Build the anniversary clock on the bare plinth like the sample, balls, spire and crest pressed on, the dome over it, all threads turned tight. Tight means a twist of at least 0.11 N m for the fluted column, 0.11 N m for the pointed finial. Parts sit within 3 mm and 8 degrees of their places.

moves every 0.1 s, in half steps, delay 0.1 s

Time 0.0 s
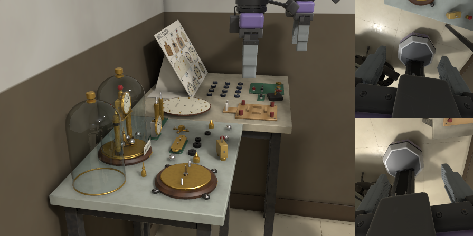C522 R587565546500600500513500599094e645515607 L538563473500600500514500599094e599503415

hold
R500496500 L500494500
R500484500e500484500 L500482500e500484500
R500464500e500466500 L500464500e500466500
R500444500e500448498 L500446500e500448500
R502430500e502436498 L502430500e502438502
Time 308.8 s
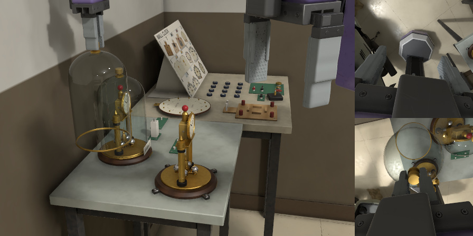C522 R451548480500600500521500598021e525508517 L530538360500600500455500589094e612478347

R600406496
R610418496
R616426495e546476563
R620434495
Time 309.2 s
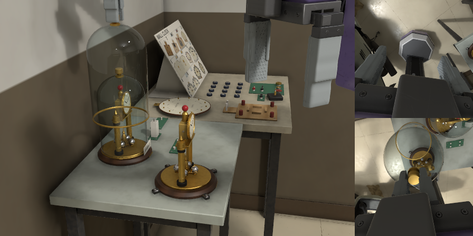C522 R465533479499600500521500598021e531502525 L530538361500600500455500589094e612478347

R622438495
R624440495
R624444495
R614458495
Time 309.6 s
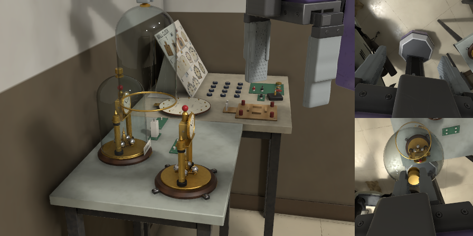C522 R483523478499600500521500598021e538498534 L530538361500600500455500589094e612478347

R600480496
R574510498e520518535
R548534497
R526536498
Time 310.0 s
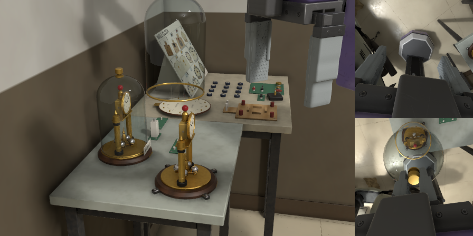C522 R499519478499600500521500598021e545496540 L530538360500600500455500589094e612478347

hold
hold
hold
R502500500
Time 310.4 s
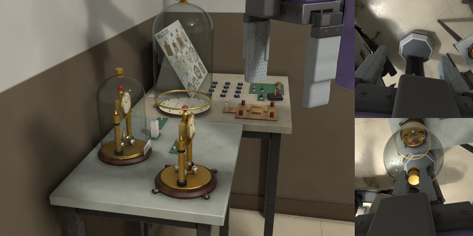C522 R501523478500600500521500598021e545500543 L529538361500600500455500589094e612478347

hold
R500502500
R500518500
R500538500500502498500
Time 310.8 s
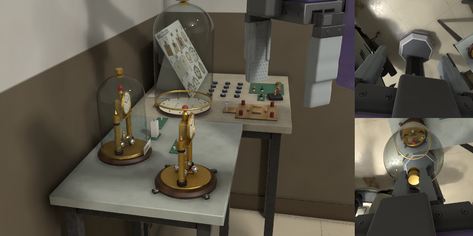C522 R502523478500600500521500598021e545500543 L530538360500600500455500589094e612478347

R502562500
R502578502
R502592502500500498500
R500600502
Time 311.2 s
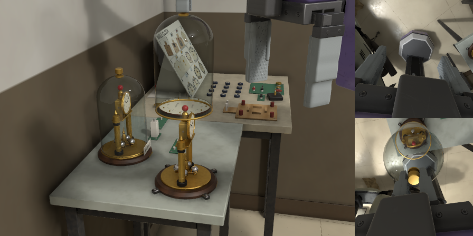C522 R502531478500600500522500598021e544504545 L530538360500600500455500589094e612478347

R502604500
R502606500
R502606500
R502606500e499548512
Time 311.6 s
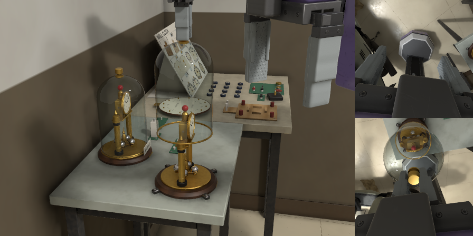C522 R501547478500600500522500598021e544512548 L530538361500600500455500589094e612478347

R502606500
R502604500
R502592500
R502576500
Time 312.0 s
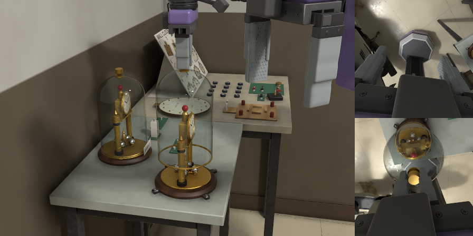C522 R501563478500600499522500598021e544518550 L530538361500600500455500589094e612478347

R502550500
hold
hold
hold
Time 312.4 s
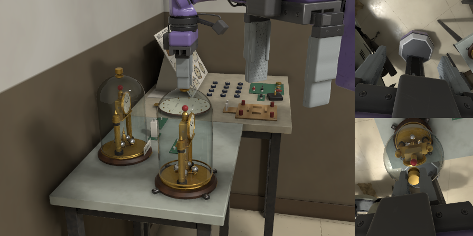C522 R502573478501600500522500598021e544521550 L530538361500600500455500589094e612478347

hold
R500502500
R500508500
R500514500
R502516500
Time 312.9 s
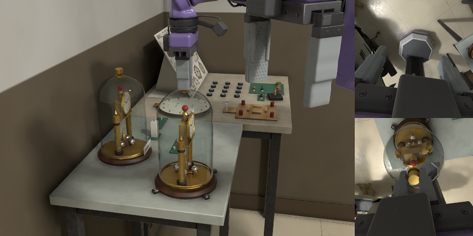C522 R502574478501600500522500598021e544521550 L530538361500600500455500589094e612478347

R502512500
hold
hold
hold
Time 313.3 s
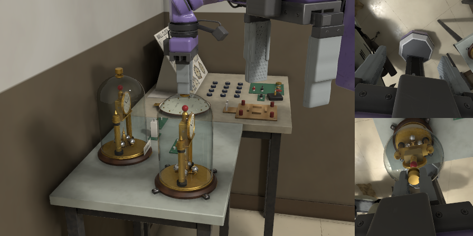C522 R502576478501600500522500598021e544522550 L530538361500600500455500589094e612478347

R500500500
R500502500500500500515
hold
hold
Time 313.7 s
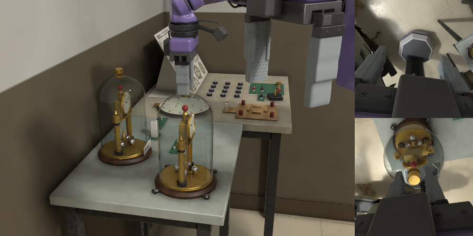C522 R502577478501600500522500598036e544522550 L530538360500600500455500589094e612478347

hold
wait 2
R500476500
R504452500
R520430499
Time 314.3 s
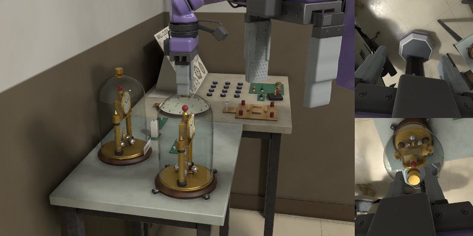C522 R502576478501600500522500598036e544522550 L530538361500600500455500589094e612478347

R546426497
R582430497
R610440498
R618454499
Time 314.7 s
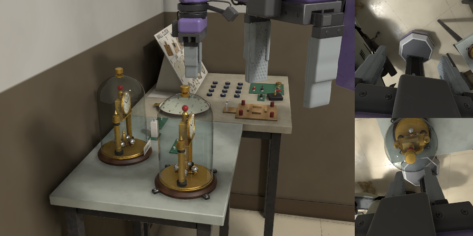C522 R509565477500600499522501598036e546521552 L530538360500600500455500589094e612478347

R612468499
R584494499
R556516499
R530524498
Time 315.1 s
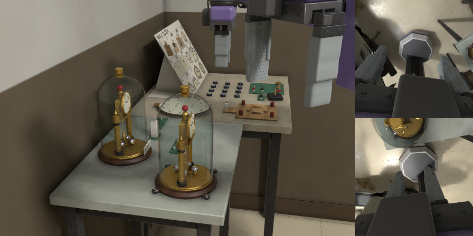C522 R523560477500600499522501598036e550524555 L530538361500600500455500589094e612478347

hold
hold
hold
hold
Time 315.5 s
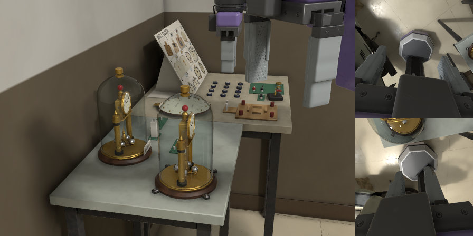C522 R527563477500600500522500598036e551526556 L530538361500600500455500589094e612478347

hold
hold
hold
hold
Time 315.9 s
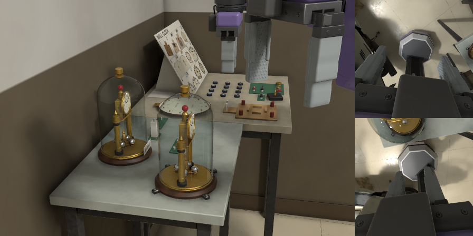C522 R527563477501600500522500598036e551526556 L530538360500600500455500589094e612478347

hold
hold
hold
hold
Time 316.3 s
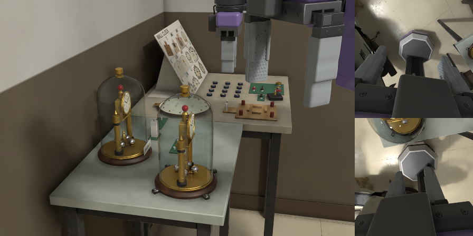C522 R527563477501600500522500598036e551526556 L530538360500600500455500589094e612478347

done
